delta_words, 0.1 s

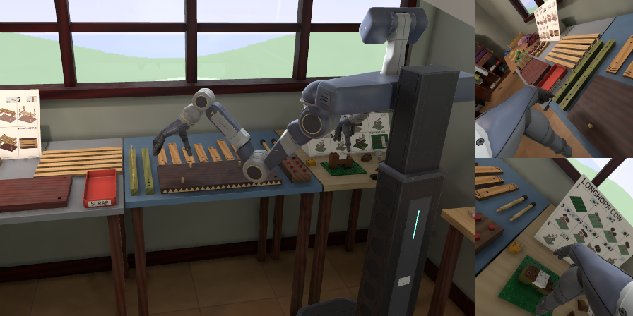R 462 687 1792, 1 100 -1, -21 1 98, 96, tips 15 -12 123, 24 106 124, 6 105 125, -10 41 65, -21 39 59. L -211 637 1531, 0 100 0, 99 0 -13, 96, tips 15 12 123, 21 -106 124, 4 -106 125, -13 -107 122, -28 -104 102. Base. Camera 804, 1 39 92, 100 -3 0

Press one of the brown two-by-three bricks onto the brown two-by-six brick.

R right 5 down 3 away 4 ccw 2t500505502i500496502m500495501r500500500l500500500 L right 0 B500500500
